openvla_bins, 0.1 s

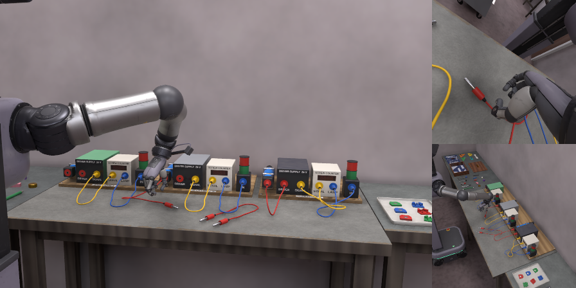R -183 158 1418, 11 93 34, -61 34 -71, 11, tips 14 23 90, 14 57 91, 5 36 62, -9 34 55. Base. Camera 469, 1 -98 -19

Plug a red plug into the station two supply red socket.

128 130 128 128 128 129 36 128 128 128 128 128 128 128 128 128 128 128 128 128 128 128
